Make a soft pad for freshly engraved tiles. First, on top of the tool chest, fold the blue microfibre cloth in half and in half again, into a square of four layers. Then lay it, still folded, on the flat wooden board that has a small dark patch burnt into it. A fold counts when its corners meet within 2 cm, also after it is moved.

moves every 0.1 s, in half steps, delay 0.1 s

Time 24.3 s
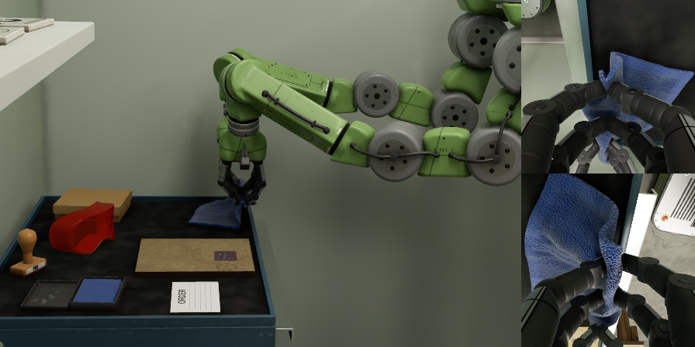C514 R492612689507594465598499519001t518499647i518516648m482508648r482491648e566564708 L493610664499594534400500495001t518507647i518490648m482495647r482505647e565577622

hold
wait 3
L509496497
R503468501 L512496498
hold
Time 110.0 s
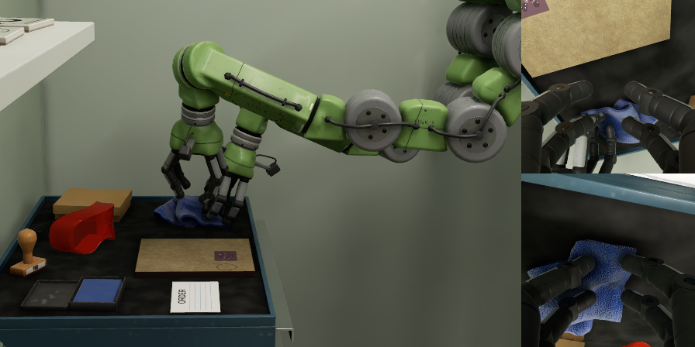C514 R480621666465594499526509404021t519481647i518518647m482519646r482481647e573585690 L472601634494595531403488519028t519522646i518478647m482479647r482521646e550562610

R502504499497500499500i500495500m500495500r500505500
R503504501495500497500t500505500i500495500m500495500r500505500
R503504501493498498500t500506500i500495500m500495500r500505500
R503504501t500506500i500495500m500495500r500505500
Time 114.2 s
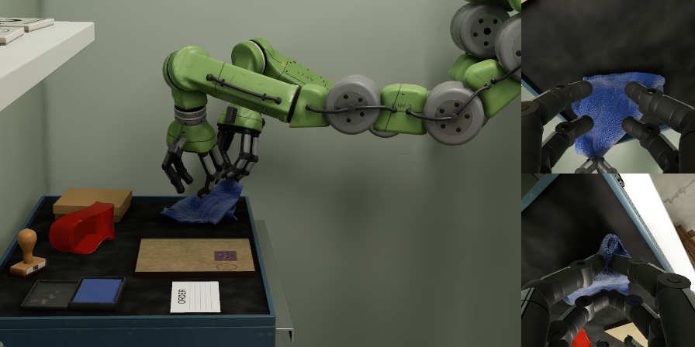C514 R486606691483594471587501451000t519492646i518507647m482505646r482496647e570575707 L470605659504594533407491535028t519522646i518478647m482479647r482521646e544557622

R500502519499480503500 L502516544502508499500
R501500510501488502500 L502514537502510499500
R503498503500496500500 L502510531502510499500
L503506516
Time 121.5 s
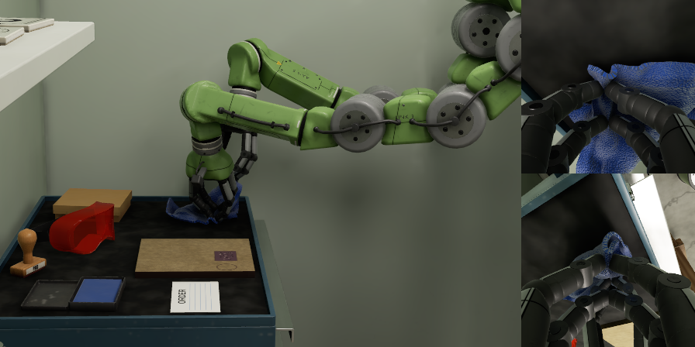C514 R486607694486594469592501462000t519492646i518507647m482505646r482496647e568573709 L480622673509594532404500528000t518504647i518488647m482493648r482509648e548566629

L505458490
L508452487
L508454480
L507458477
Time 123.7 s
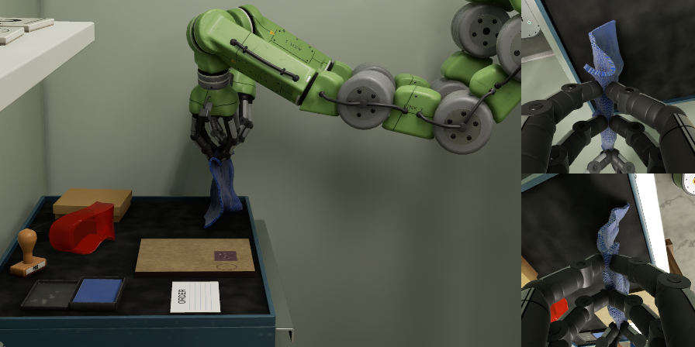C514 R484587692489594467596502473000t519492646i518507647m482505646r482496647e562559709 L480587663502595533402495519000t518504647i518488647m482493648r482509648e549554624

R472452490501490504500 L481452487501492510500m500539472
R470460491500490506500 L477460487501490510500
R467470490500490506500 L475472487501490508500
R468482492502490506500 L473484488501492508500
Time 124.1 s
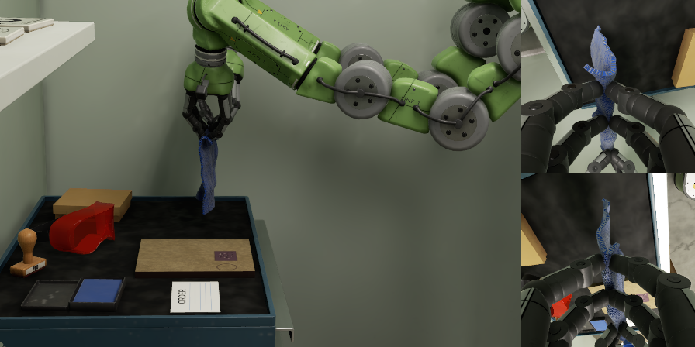C514 R477577690489594468598505481000t519492646i518507647m482505646r482495647e555549708 L475577661493594533401489512000t518504647i518488647m482493648r482509648e548550623

R468494492503490508500 L471494489501492508500
R468504494501492510500 L472502490500492506500
R470510493501494508500 L474510492502492506500
R475514494501494508500 L474512492502494506500
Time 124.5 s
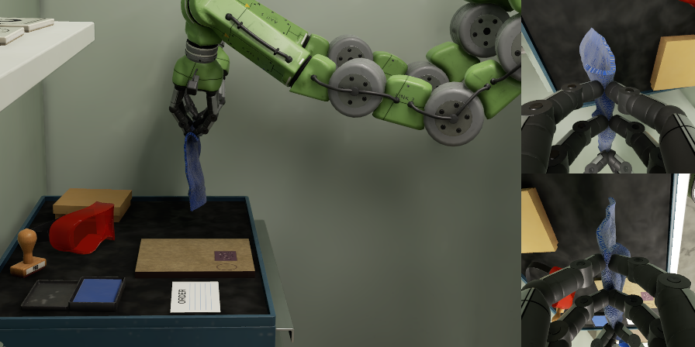C514 R469575688487594468599509488000t520492646i518507647m482505646r482495647e549546707 L468576659487594533401484506000t518504647i518488647m482493648r482509648e545550623

R477514495503494508500 L477512493502494506500
R480514496503494508500 L481510494502494506500
R491508497 L492508494
R500502500
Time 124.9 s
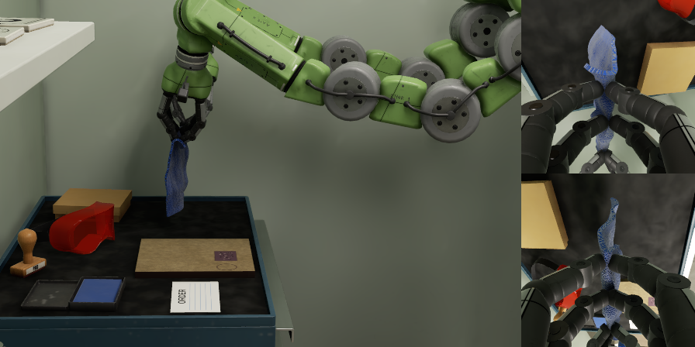C514 R463579687485594468599514493000t520492646i518507647m482505646r482495647e546546706 L462579658482593533402480501000t518504648i518488647m482493648r482509648e543551622

L504498499
hold
hold
hold
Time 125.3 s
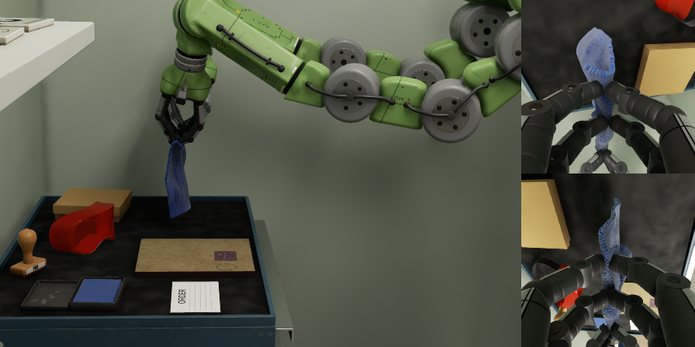C514 R462579686484593468599515493000t520492646i518507647m482505646r482495647e546546706 L461579657481592533402480501000t518504648i518488647m482493648r482509648e543552622

hold
hold
hold
hold
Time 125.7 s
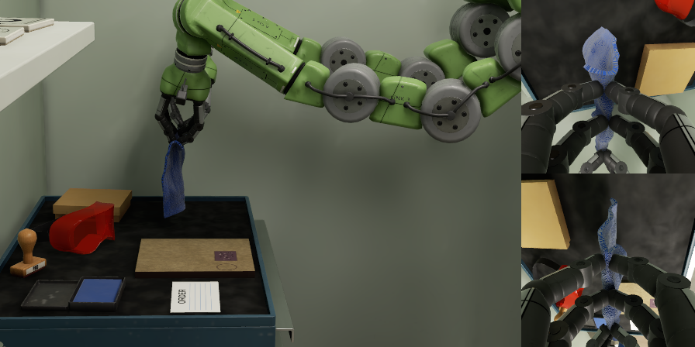C514 R462579687484593468599515493000t520492646i518507647m482505646r482495647e546547706 L461579657481592533402480501000t518504648i518488647m482493648r482509648e543552622

hold
hold
hold
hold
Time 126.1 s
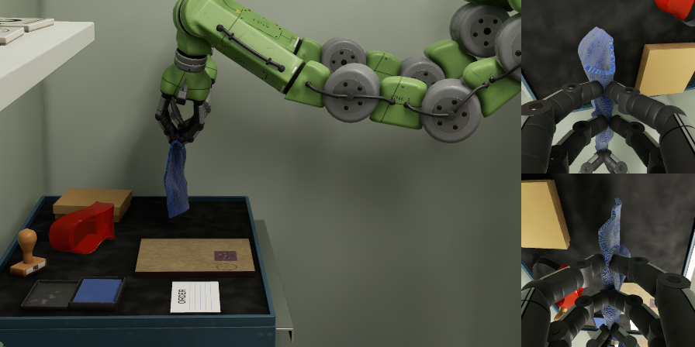C514 R462579687484593468599515493000t520492646i518507647m482505646r482495647e546547706 L461579657481592533402480501000t518504648i518488647m482493648r482509648e543552622

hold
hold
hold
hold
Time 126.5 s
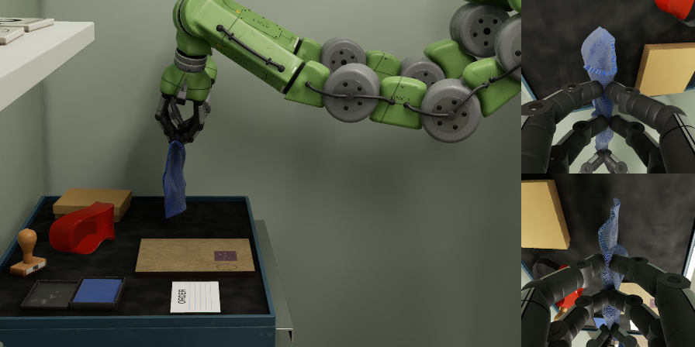C514 R462579687484593468599515493000t520492646i518507647m482505646r482495647e546547706 L461579657481592533402480501000t518504648i518488647m482493648r482509648e543552622

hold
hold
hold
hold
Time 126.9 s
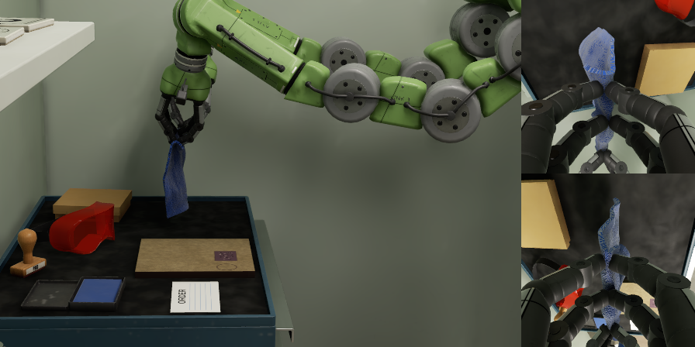C514 R462579687484593468599515493000t520492646i518507647m482505646r482495647e546547706 L461579657481592533402480501000t518504648i518488647m482493648r482509648e543552622

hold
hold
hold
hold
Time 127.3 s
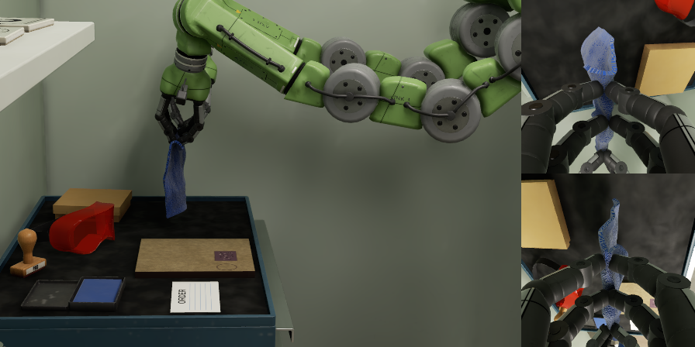C514 R462579687484593468599515493000t520492646i518507647m482505646r482495647e546547706 L461579657481592533402480501000t518504648i518488647m482493648r482509648e543552622

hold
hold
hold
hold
R510508499 L510508499499500498500
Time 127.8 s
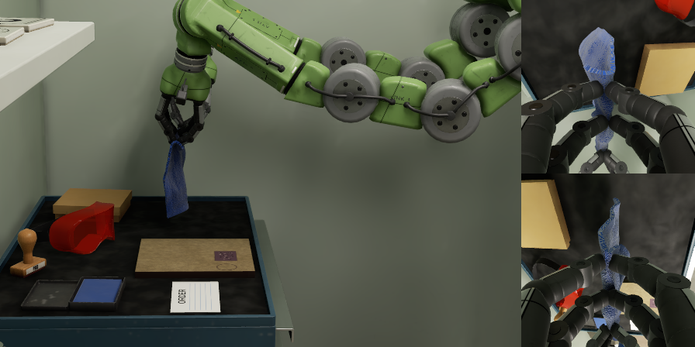C514 R462579687484593468599515493000t520492646i518507647m482505646r482495647e546547706 L461579657481592533402480501000t518504648i518488647m482493648r482509648e543552622

R516518499 L516518499499500496500
R521526499 L519526500500500494500
R523528499 L521528499500502494500
R527534498499500498500 L527532499500502494500t501472482
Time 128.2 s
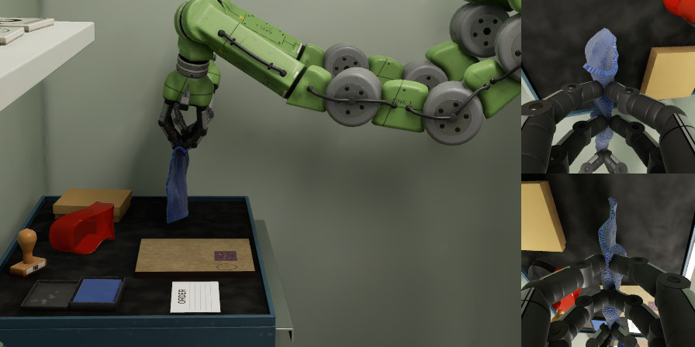C514 R465583686484593468599515493000t520492646i518507647m482505646r482495647e548551706 L463583657484593533402482501000t518504647i518488647m482493648r482509648e544554622

R531536498499500496500 L529532499500500494500
R535536499500498494500 L534536499501502491500
R540538499499498492500 L540540499501502491500
R542538499497498492500 L544540498501502491500
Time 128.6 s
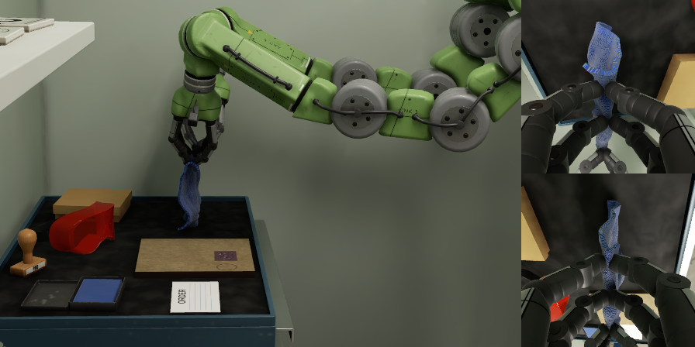C514 R471591686486594468599513494000t520492646i518507647m482505646r482495647e553558706 L469590658489594533401488502000t518504647i518488647m482493648r482509648e547559622

R546538499497498492500 L546538498501502491500
R548536499499498490500 L547534497501502491500
R546532499499498490500 L547532497501500491500
R544528498499498492500 L546528498500500494500
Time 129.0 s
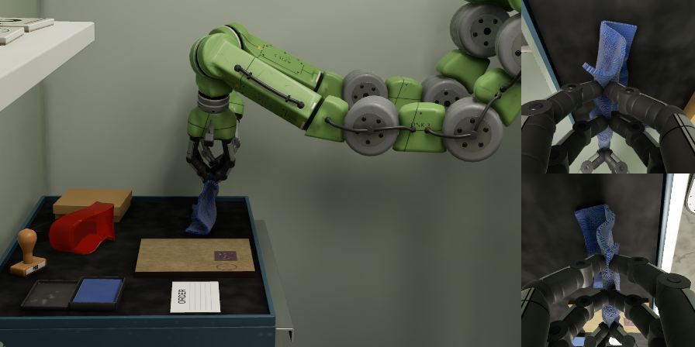C514 R480599686492594466600506494000t520492646i518507647m482505646r482495647e559564706 L479599657495594534400494503000t518504647i518488647m482493648r482509648e553567620

R544524498500498494500 L542524499500502494500
R542518499 L540518499
R537516498499498496500 L537516498499500496500
R533514498 L535514497499500496500
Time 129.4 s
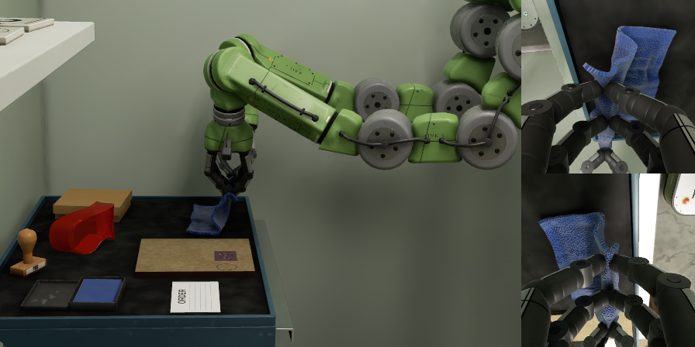C514 R489605686496594466600502495000t520492646i518507647m482505646r482495647e565569706 L488605657499594534400498504000t518504647i518488647m482493648r482509648e559572620

R529512499501500496500 L528510497
R518506498 L518506498
hold
L502500499499500498500
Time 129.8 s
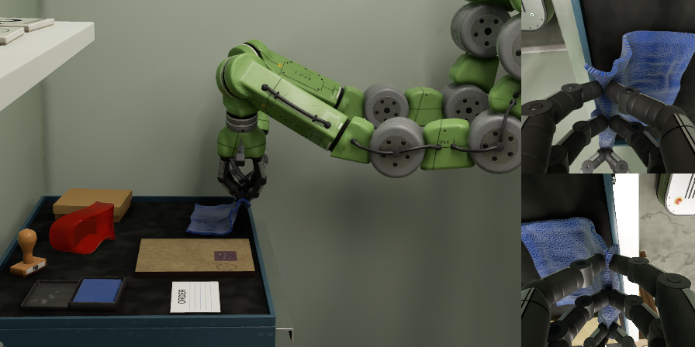C514 R495607685499594466600500496000t520492646i518507647m482505646r482495647e570571706 L493607657501594534400499504000t518504647i518488647m482493648r482509648e564576619

hold
hold
hold
hold
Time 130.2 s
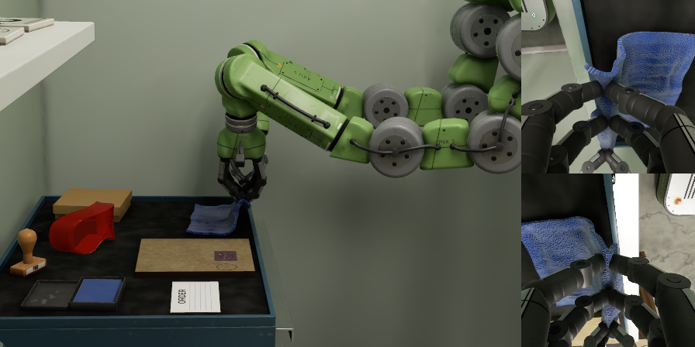C514 R495607685499594466600499496000t520492646i518507647m482505646r482495647e569571706 L493607657502594534400500504000t518504647i518488647m482493648r482509648e563575619

R489500497500498500500 L489498497
R472500497 L473500496500498500500
R461504496501498502500 L465506495
R457508497501498502500e464482499 L463510496502498499500
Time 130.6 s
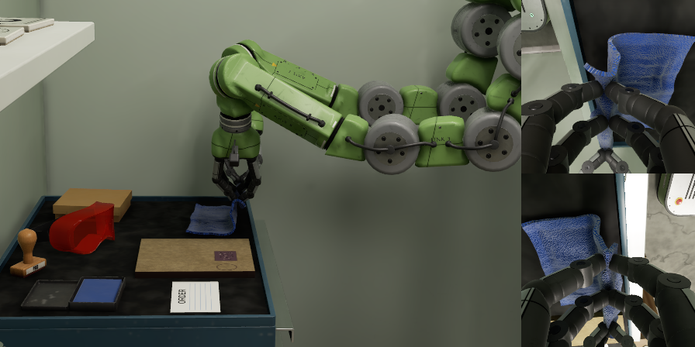C514 R491608685500594466600499497000t520492646i518507647m482505646r482495647e566570706 L490608656502594534400501503000t518504647i518488647m482493648r482509648e561574619

R459514497501498502500 L465516497502496499500
R463520496499496503500 L469522496500496500500
R469530496 L475528496
R474534498 L482532497
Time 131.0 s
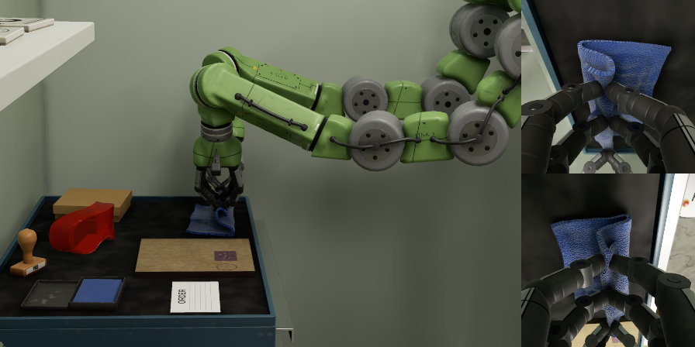C514 R481612684500594465600500500000t520492646i518507647m482505646r482495647e558567706 L481612656502594534400502501000t518504647i518488647m482493648r482509648e555572619

R480534498 L487532498
R485528499501500502500 L489526497
R492516501 L493514498
hold
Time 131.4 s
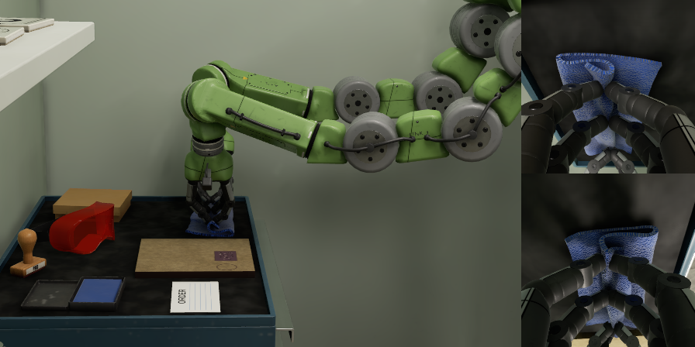C514 R476619684500594466600500500000t520492646i518507647m482505646r482495647e554568706 L478619655502594534400501501000t518504647i518488647m482493648r482509648e552573619

L504498499
hold
R504498499 L504498499500498500500
hold
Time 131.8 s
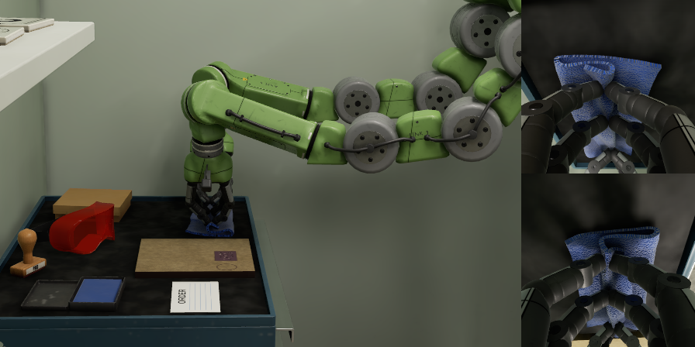C514 R476619684499594466600500500000t520492646i518507647m482505646r482495647e554568706 L478619655501594534400501501000t518504647i518488647m482493648r482509648e552573619

Rt499523487i500467478m500469479r500531478 Lt501476485i500535479m500535476r500465476
Rt499508494i500485490m500488491r500512490 Lt501491493i500519490m500517488r500482488
Rt499491499i500508498m500510499r500489498 Lt501510498i500499498m500495497r500504497
Rt499485501i500516500m500519501r500481501 Lt501516499i500491500m500486499r500512499
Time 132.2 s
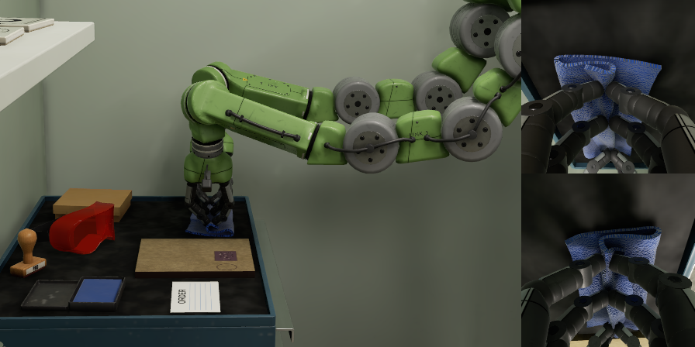C514 R476619684499594466600500500001t520491645i518508646m482505645r482494645e554568706 L478619655501594534400501500001t518506647i518489646m482493647r482509647e552574619

Rt499484502i500519501 Lt500516500i500487501m500485500r500514500
Rt499491501i500512501 Lt500509501i500490502r500511501
Rt500498500i500504500 Lt500502500i500496500m500496500r500504500
Lt500499500
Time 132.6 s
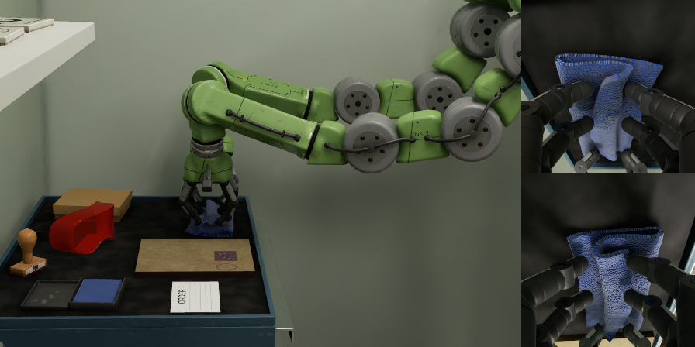C514 R476619684499594466600500500033t518475647i518525646m482523647r482477647e554568706 L478619655501594534400501500028t518522646i518478647m482478646r482522647e552574619

Li500501500m500501500r500499500
hold
R500498500 L500498500
R494498500 L494498500
R485496501 L485498501
R479496501 L477496499
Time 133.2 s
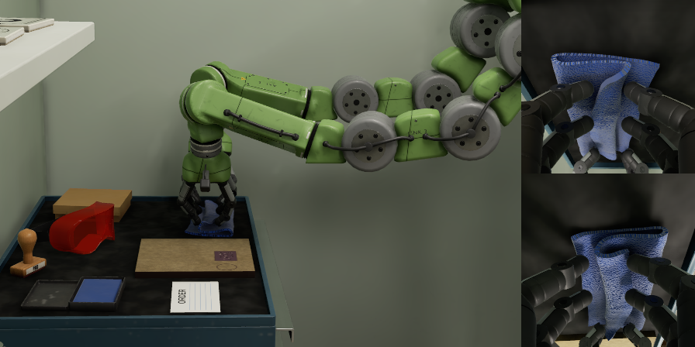C514 R475619684499594466600501500033t519476647i518524646m482524647r482476647e553567706 L476619655501594534400501500026t518521646i518479647m482479646r482521646e551573619

R475492500 L475490500
R477484501 L477484499
R484476501 L483476499
R489468499 L489468499
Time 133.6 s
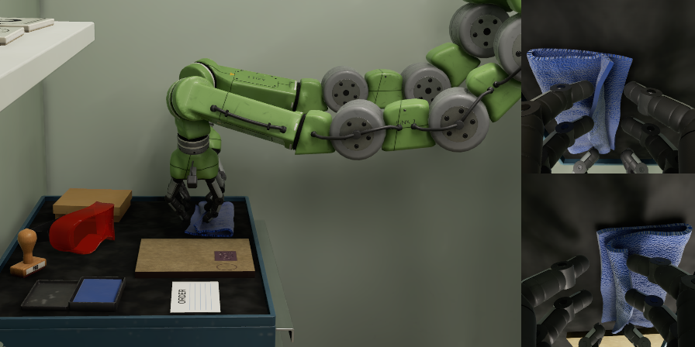C514 R469617684500594466600500500033t519476647i518524646m482524647r482476647e548562706 L471617655502594534400502501026t518521646i518479647m482479646r482521646e546568620

R496470499 L497470499
L502484499
R504496501
hold
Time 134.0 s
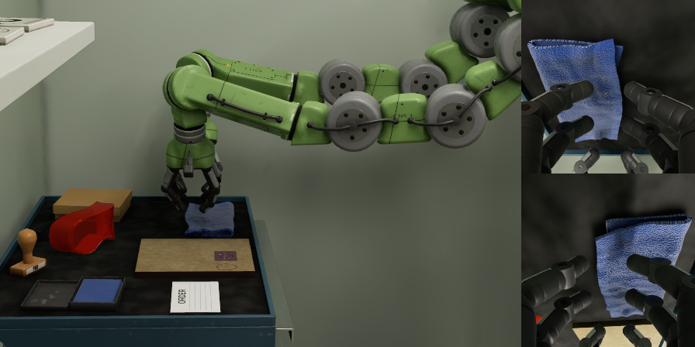C514 R468613684499594466600500500033t519476647i518524646m482524647r482476647e546559706 L469613655501594534400501500026t518521646i518479647m482479646r482521646e544564620

hold
hold
hold
L504496501
hold
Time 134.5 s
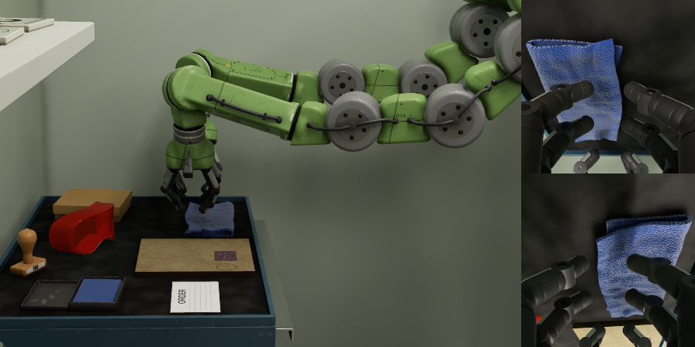C514 R467613684499594466600500500033t519476647i518524646m482524647r482476647e546558706 L469613655501594534400501500026t518521646i518479647m482479646r482521646e544564620

hold
hold
R506496500 L506490492498500501500
R508494499501498502500 L511480482494500502500
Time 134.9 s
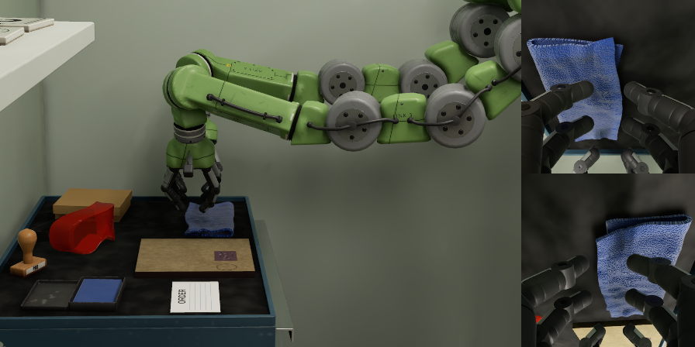C514 R468613684499594466600500500033t519476647i518524646m482524647r482476647e546558706 L469612656501594534400501500026t518521646i518479647m482479646r482521646e544564620

R508492499504488505500 L513474477494500500500
R510492499505478509500 L515470474494500500500
R511492501508470510500 L515470470494500500500
R511492501509466510500e497496497 L515470468494500500500e503478491
